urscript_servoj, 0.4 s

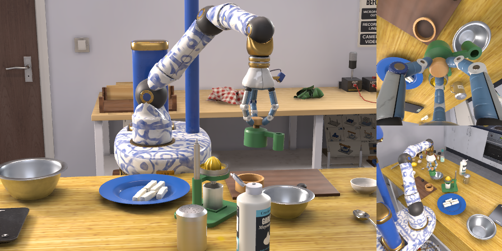R joints -72 37 -59 76 29 82 11, 478 293 240, 4 -3 -100, 100 8 4, 28, tips 0 -22 146, 19 11 146, -19 12 146. Torso joints 579. Base. Camera 2168 -21 641, -97 7 -24, 7 100 -1
servoj([-1.2513, 0.6512, -1.0291, 1.3272, 0.5094, 1.4254, 0.1886])
rq_move(204)
set_thumb([0.000, -0.022, 0.146])
set_index([0.019, 0.011, 0.146])
set_middle([-0.019, 0.012, 0.146])
set_torso([0.579])
set_base([0.000, 0.000, 0.0000])

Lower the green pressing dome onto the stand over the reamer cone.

servoj([-1.1947, 0.6893, -1.1601, 1.2633, 0.5705, 1.5107, 0.5589])
rq_move(231)
set_thumb([0.000, -0.007, 0.140])
set_index([-0.001, -0.001, 0.135])
set_middle([0.001, 0.000, 0.135])
